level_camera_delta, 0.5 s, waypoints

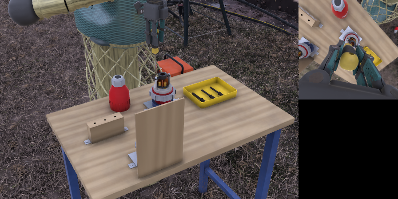R 11 583 1338, -2 100 3, 60 -1 80, 31. Base. Camera 913, -1 54 84, 100 2 0

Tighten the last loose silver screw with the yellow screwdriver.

R500510499500500500491 B500500500
